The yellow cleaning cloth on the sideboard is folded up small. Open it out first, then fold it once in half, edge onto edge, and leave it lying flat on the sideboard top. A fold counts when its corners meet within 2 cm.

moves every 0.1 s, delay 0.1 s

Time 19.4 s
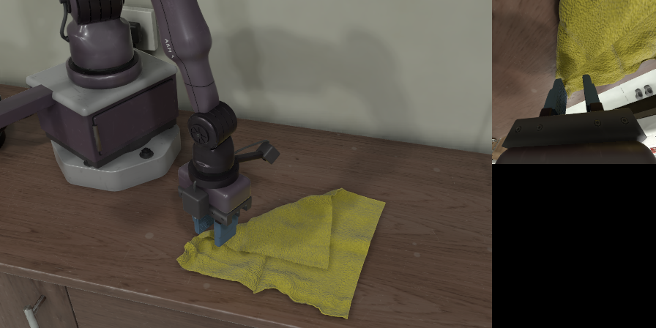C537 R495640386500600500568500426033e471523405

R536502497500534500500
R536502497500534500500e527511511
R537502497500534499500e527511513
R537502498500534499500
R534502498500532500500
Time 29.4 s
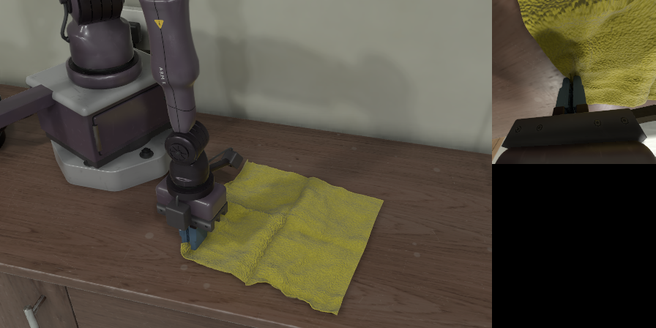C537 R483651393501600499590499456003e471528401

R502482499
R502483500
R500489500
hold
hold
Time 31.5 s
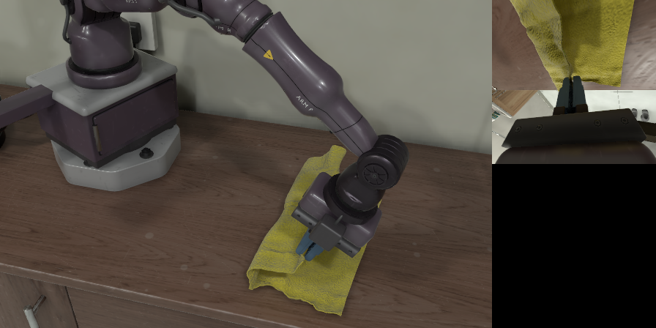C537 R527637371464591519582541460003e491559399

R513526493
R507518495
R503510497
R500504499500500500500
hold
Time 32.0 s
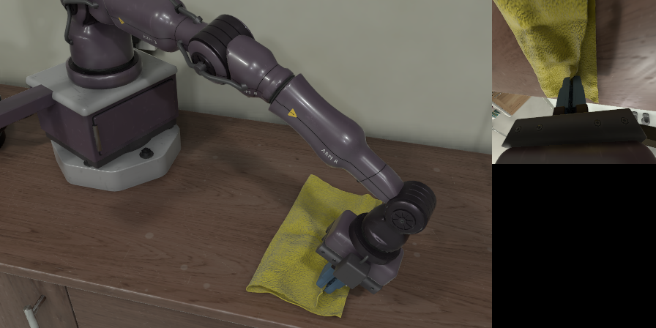C537 R532647369462591519581542460003e494573401

R500500499
hold
hold
R502501499499500499500
R503502498499500498527
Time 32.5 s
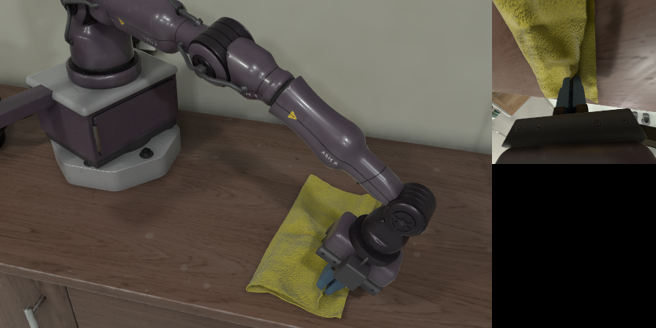C537 R532647369462591519581542460003e494573401

R503500499
R502498500500500499500
R503499498498500496500
R505502495496500491500
R509505492493500485500
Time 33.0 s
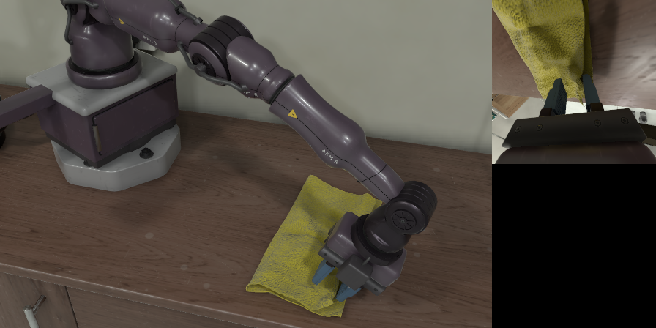C537 R533647368467593516583536459030e493569400

R513507490491500481500
R515505487491500481500
R516500486492500484500
R514488489495500489500
R509476493497500494504
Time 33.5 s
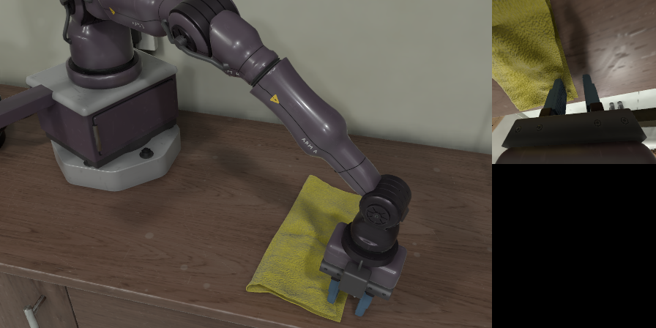C537 R540648362496600502590504456030e488560397

R496468495
R483466498500500499507
R472466501
R464468502500500500507
R461469503
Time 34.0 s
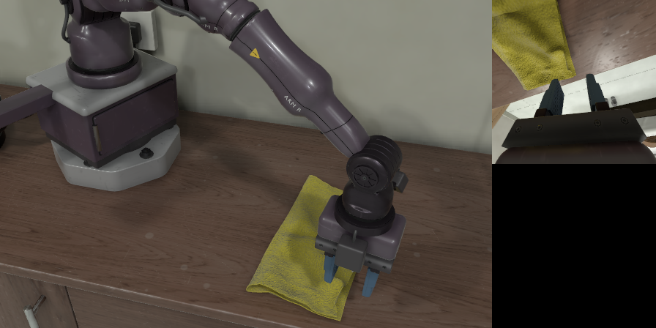C537 R531630361501600500590499456047e478541397

R462471503500500501503
R469477502
R478484501
R489492501
hold
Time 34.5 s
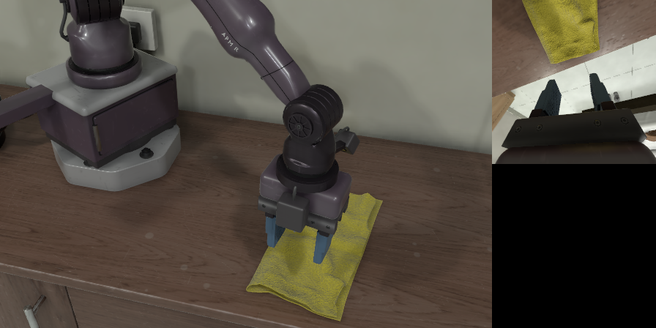C537 R517619362500600499590500456050e468528400

hold
hold
R504502505501505500500
R508504513500511500497
R515509524500519500500
R521512533500526500497
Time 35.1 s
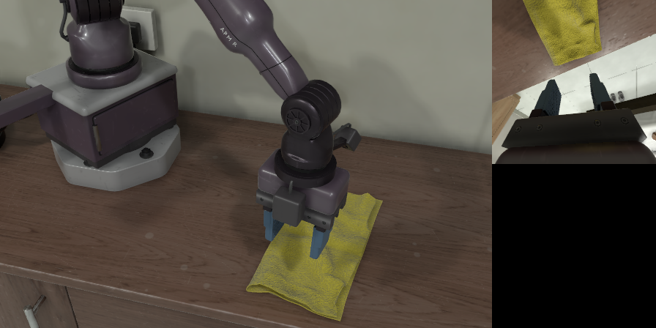C537 R521621367500600500582500442047e471527402

R524515539500531500500
R526515541500534500500
R527515541500535500500
R526515542500535500495
R526515542500535500500
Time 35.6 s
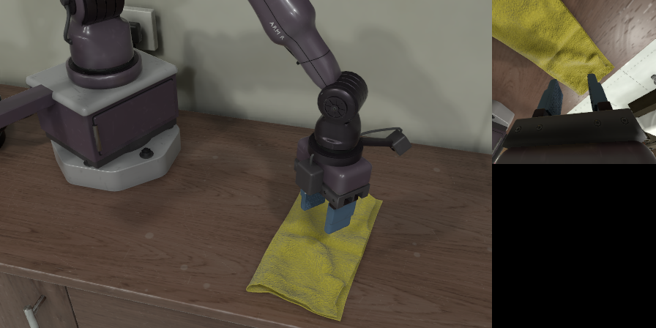C537 R533628386500600500540500408039e486529413

R527515542500534500500
R527516541500534500500
R526515541500534500495
R525515540500533500500
R523513537500531499500
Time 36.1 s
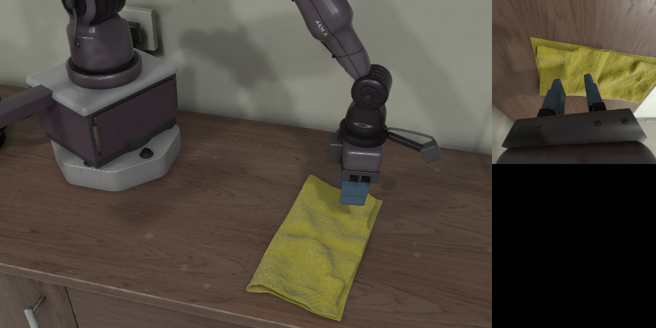C537 R549637410499600500473500404034e500535428

R517510528500524499500
R511506517500515500500
R506503508500507500500
hold
hold
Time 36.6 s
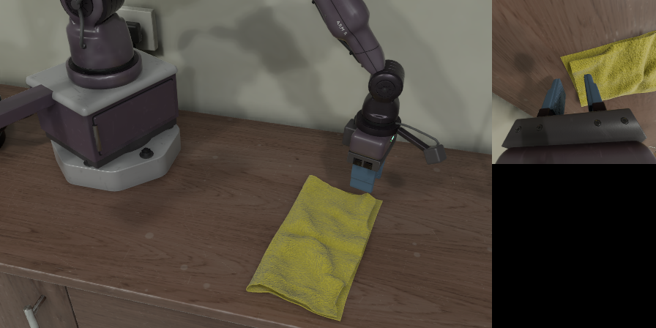C537 R555640419500600500450500414034e505538435

hold
hold
R498505501501498500497
R495510501501497500494
R493516501501496499500
R494518502501495499500
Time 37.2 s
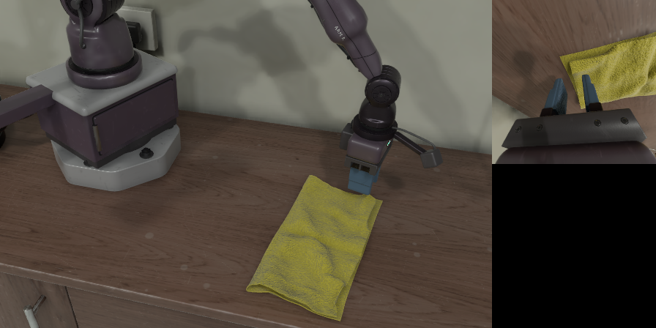C537 R553644419500600501453501412028e505539433

R496517502
R498512501
R500509500
R500507499
R499503498
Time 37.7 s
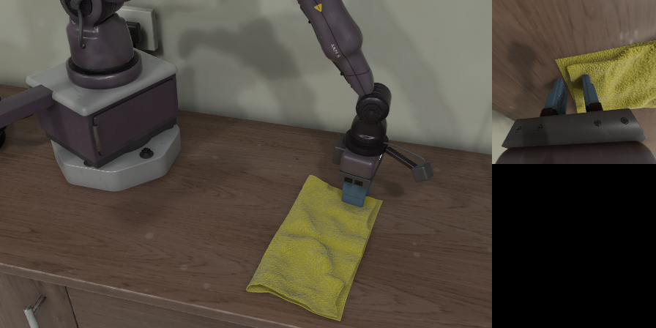C537 R552651420501600502455502410028e506543432

R499501497500500500490
R498500497
R498500496500500500491
R498500496
R498500496500500500495
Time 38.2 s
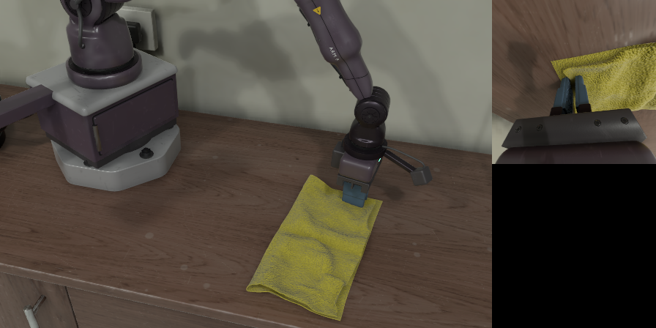C537 R551651418501600502455502411009e506543431

R498500497
R498502498
hold
R499502499
R499497499
R499493500
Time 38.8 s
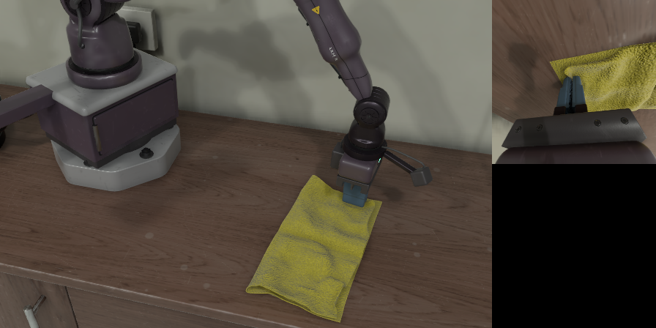C537 R551650417501600502455502410002e505542430

R500494500
R500497500
hold
hold
hold
hold
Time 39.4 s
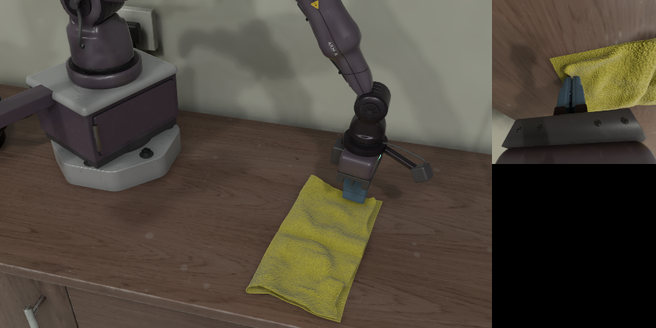C537 R550648417501600502455502410002e505541431

R504501503
R509502506
R511502508
R510501507
R506501505
hold
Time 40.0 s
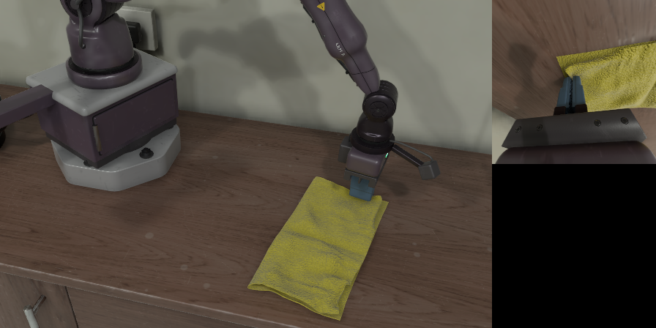C537 R555649420501600502455502411002e507544433

R500500500
hold
R500500500
R501502502
R502503504500500500514
R502501503
R501498501500500500508
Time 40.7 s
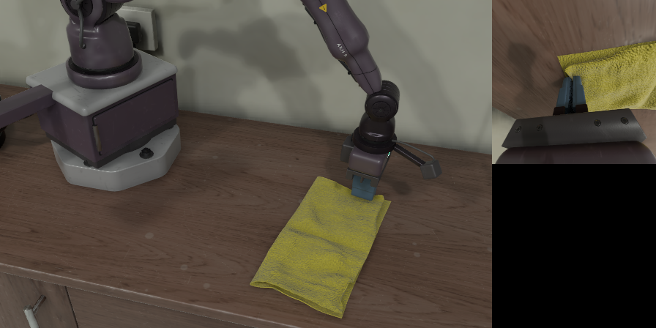C537 R555650421501600502455502411016e507544433

R501496501
R501493502500500500513
R501483504
R502471505500500500518
R503458506499500500500
